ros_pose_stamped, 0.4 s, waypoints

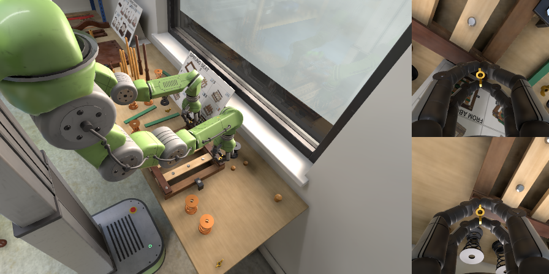R 557 -121 79, -2 -1 -100, -40 92 0, 0, tips 19 -7 146, 18 7 147, -18 6 146, -18 -7 146. L 559 150 79, -1 -2 -100, -52 85 -1, 0, tips 19 5 146, 18 -8 146, -18 -5 147, -18 8 146. Base. Camera 94 -545 911, 43 51 -75, 83 -55 9
right_pose: {position: {x: 0.5570, y: -0.1211, z: 0.0792}, orientation: {x: 0.202, y: -0.979, z: 0.002, w: 0.013}}
right_gripper: {position: 0.0000}
right_thumb: {thumb_x: 0.0187, thumb_y: -0.0066, thumb_z: 0.1461}
right_index: {index_x: 0.0184, index_y: 0.0065, index_z: 0.1467}
right_middle: {middle_x: -0.0184, middle_y: 0.0062, middle_z: 0.1458}
right_ring: {ring_x: -0.0184, ring_y: -0.0072, ring_z: 0.1457}
left_pose: {position: {x: 0.5588, y: 0.1498, z: 0.0788}, orientation: {x: 0.272, y: -0.962, z: 0.006, w: 0.008}}
left_gripper: {position: 0.0000}
left_thumb: {thumb_x: 0.0186, thumb_y: 0.0055, thumb_z: 0.1457}
left_index: {index_x: 0.0184, index_y: -0.0077, index_z: 0.1458}
left_middle: {middle_x: -0.0184, middle_y: -0.0053, middle_z: 0.1466}
left_ring: {ring_x: -0.0184, ring_y: 0.0079, ring_z: 0.1463}
base: {forward: 0.0000, left: 0.0000, turn_left: 0.000}

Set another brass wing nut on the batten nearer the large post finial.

right_pose: {position: {x: 0.5587, y: -0.1222, z: 0.0772}, orientation: {x: 0.202, y: -0.979, z: 0.002, w: 0.013}}
right_thumb: {thumb_x: 0.0187, thumb_y: 0.0203, thumb_z: 0.1297}
right_index: {index_x: 0.0184, index_y: -0.0320, index_z: 0.1190}
right_middle: {middle_x: -0.0184, middle_y: -0.0290, middle_z: 0.1208}
right_ring: {ring_x: -0.0184, ring_y: 0.0279, ring_z: 0.1217}
left_pose: {position: {x: 0.5604, y: 0.1487, z: 0.0768}, orientation: {x: 0.272, y: -0.962, z: 0.004, w: 0.006}}
left_gripper: {position: 0.0009}
left_thumb: {thumb_x: 0.0184, thumb_y: -0.0197, thumb_z: 0.1304}
left_index: {index_x: 0.0184, index_y: 0.0278, index_z: 0.1204}
left_middle: {middle_x: -0.0184, middle_y: 0.0316, middle_z: 0.1215}
left_ring: {ring_x: -0.0184, ring_y: -0.0290, ring_z: 0.1213}
base: {forward: 0.0003, left: -0.0004, turn_left: 0.000}
